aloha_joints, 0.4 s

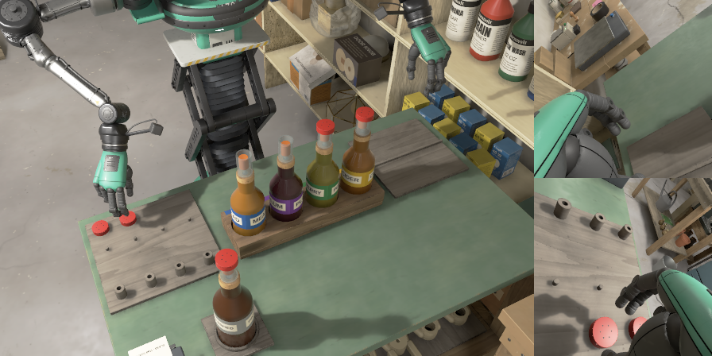R joints 67 90 -93 120 34 -55 84, 409 -415 71, -1 -1 -100, 87 -50 0, 49, tips 15 15 124, 24 79 125, 7 79 125, -10 40 66, -22 40 59. L joints 98 76 -92 107 -110 63 -140, 521 341 257, 0 -1 -100, -100 -7 0, 53, tips 15 -13 124, 24 -80 126, 7 -81 125, -10 -40 66, -22 -40 59. Torso joints 349. Base. Camera 1367 -437 1043, -65 27 -71, 41 91 -3
[1.711, 1.321, -1.606, 1.869, -1.919, 1.104, -2.438, 0.55, 0.015, -0.013, 0.124, 0.024, -0.080, 0.126, 0.007, -0.081, 0.125, -0.010, -0.040, 0.066, -0.022, -0.040, 0.059, 1.164, 1.563, -1.619, 2.086, 0.598, -0.966, 1.463, 0.51, 0.015, 0.015, 0.124, 0.024, 0.079, 0.125, 0.007, 0.079, 0.125, -0.010, 0.040, 0.066, -0.022, 0.040, 0.059, 0.349, 0.000, 0.000, 0.000]

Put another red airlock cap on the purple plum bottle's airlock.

[1.711, 1.320, -1.606, 1.869, -1.920, 1.104, -2.437, 0.55, 0.015, -0.013, 0.124, 0.024, -0.081, 0.126, 0.007, -0.081, 0.125, -0.010, -0.040, 0.066, -0.022, -0.040, 0.059, 1.149, 1.562, -1.627, 2.063, 0.587, -0.947, 1.479, 0.52, 0.015, 0.015, 0.124, 0.024, 0.079, 0.126, 0.007, 0.079, 0.125, -0.010, 0.040, 0.065, -0.022, 0.040, 0.059, 0.349, 0.000, 0.000, 0.000]
